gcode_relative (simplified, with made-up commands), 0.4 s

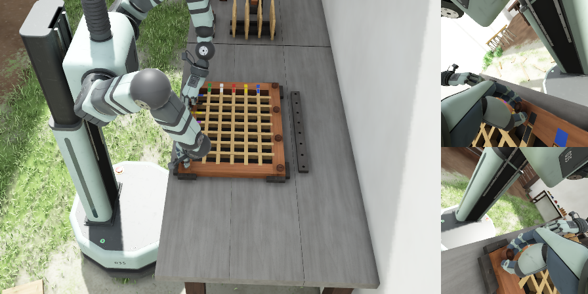R 297 -195 48, -2 0 -100, -44 90 1, 18, tips 12 23 105, 20 54 106, 6 53 105, -8 36 48. L 294 70 47, 0 2 -100, 41 91 2, 17, tips 12 -25 104, 20 -54 105, 5 -54 104, -9 -36 47. Base. Camera 439 -1087 1160, -2 65 -76, 100 4 1

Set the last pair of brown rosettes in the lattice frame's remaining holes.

T1 G91 G1 X0.4 Y1.1 Z-2.1 A0.0 B0.0 C0.0 S2.0
T1 M100 (thumb) -0.9 -0.4 0.1
T1 M100 (index) 0.9 -0.8 -0.3
T1 M100 (middle) 0.3 0.0 -0.5
T2 G91 G1 X-0.3 Y-1.0 Z-1.4 A0.0 B0.0 C0.0 S1.9
T2 M100 (thumb) -1.0 -0.8 -0.1
T2 M100 (middle) 0.1 1.0 0.1
